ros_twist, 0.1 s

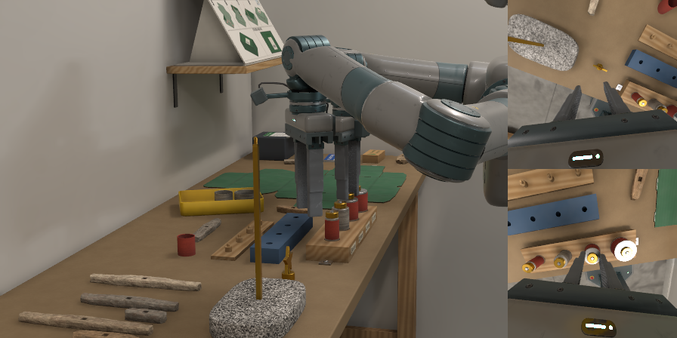R 407 121 892, 0 0 -100, -30 -95 0, 35. L 405 462 943, 0 0 -100, 53 -85 0, 55. Base. Camera 47 1859 1290, 31 -93 -19, -95 -31 -2

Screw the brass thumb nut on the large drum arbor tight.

right_twist: {linear: {x: -0.004, y: -0.002, z: 0.003}, angular: {x: -0.01, y: 0.00, z: 2.07}}
right_gripper: {position: 0.035}
left_twist: {linear: {x: 0.000, y: 0.000, z: 0.000}, angular: {x: 0.00, y: 0.00, z: 0.00}}
left_gripper: {position: 0.055}
cmd_vel: {linear: {x: 0.000, y: 0.000}, angular: {z: 0.00}}
